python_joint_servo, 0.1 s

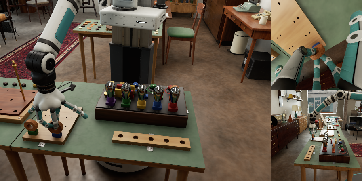R joints 4 72 57 0 51 -14, 748 -43 91, 0 0 -100, 98 18 0, 17, tips 0 -16 147, 112 -37 129, 10 14 147, -10 14 147, -113 -37 129. Torso joints 812. Base. Camera 1265 424 633, -82 -23 -53, -29 96 3
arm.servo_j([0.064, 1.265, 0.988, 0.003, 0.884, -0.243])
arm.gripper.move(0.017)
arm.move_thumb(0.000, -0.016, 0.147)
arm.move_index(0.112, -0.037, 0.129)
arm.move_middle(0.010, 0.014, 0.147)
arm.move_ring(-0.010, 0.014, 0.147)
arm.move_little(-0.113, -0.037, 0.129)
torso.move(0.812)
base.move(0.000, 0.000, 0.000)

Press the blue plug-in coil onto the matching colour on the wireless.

arm.servo_j([0.063, 1.261, 0.990, 0.003, 0.886, -0.242])
arm.gripper.move(0.000)
arm.move_thumb(0.000, -0.003, 0.139)
arm.move_index(0.111, -0.037, 0.131)
arm.move_middle(0.003, 0.004, 0.140)
arm.move_ring(-0.003, 0.004, 0.140)
arm.move_little(-0.112, -0.036, 0.130)
